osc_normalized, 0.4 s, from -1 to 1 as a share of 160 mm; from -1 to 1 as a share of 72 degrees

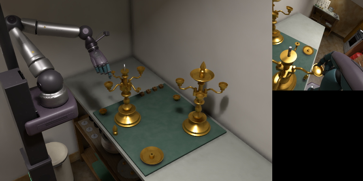R 368 36 365, 18 -2 -98, -8 -100 1, 42, tips 15 8 124, 15 86 126, 6 44 74, -10 40 66, -21 39 59. Base. Camera -218 -1239 1258, 42 69 -59, 85 -53 -3

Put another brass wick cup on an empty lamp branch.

[-0.005, 0.317, -0.455, -0.001, 0.004, 0.035, 0.14, 0.000, 0.000, 0.000, 0.000, 0.000, 0.000, 0.000, 0.000, 0.000, 0.000, 0.000, 0.000, 0.000, 0.000, 0.000, 0.000, 0.000, 0.000]
